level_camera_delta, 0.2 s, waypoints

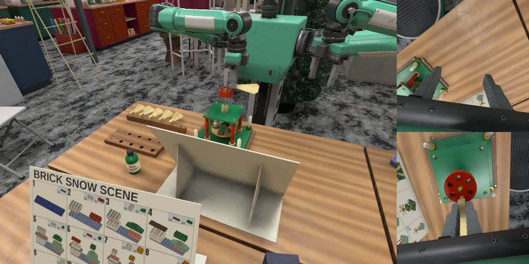R 125 336 794, -1 100 -3, 39 3 92, 11. L 412 293 723, 0 100 0, 36 0 -93, 70. Base. Camera 606, -2 57 82, 100 3 0

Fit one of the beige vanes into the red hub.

R499510499500500500489 L500500500500499500500 B500500500
